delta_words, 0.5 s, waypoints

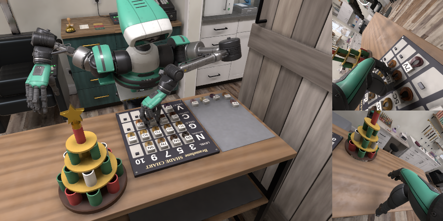R -437 480 708, 0 100 -1, -4 -1 -100, 96, tips 15 -12 123, 21 106 124, 4 106 125, -13 107 122, -28 104 102. L -61 604 749, 6 98 -17, 93 0 36, 23, tips 16 -27 124, 23 -65 126, 7 -65 125, -10 -43 56, -22 -42 50. Base. Camera 1503, 0 60 80, 100 0 0

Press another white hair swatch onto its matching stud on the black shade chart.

R right 0 L down 5 away 1 close 15t500492498i500504498m500503498r500500500l501501500 B500500500
